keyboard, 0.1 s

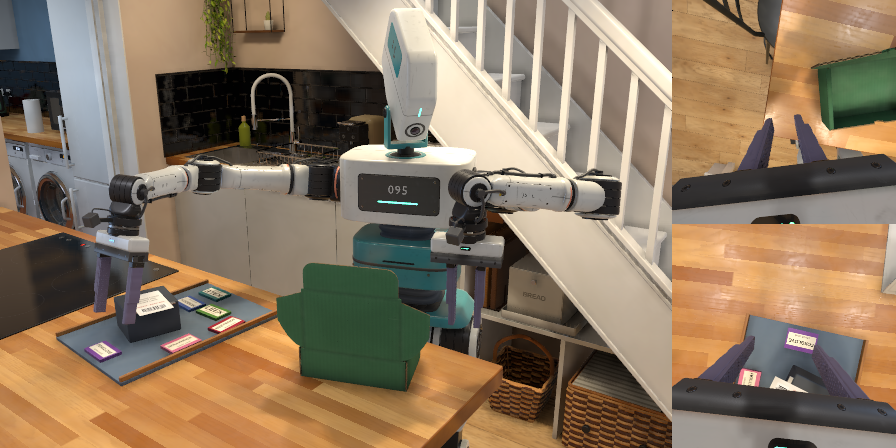R -480 567 1221, -15 96 -25, -77 4 63, 99. L 234 548 1114, 0 100 0, -95 0 32, 36. Base. Camera 1608, -1 30 95, 100 2 0

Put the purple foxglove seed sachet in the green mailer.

R> a15 w2 i1 e2
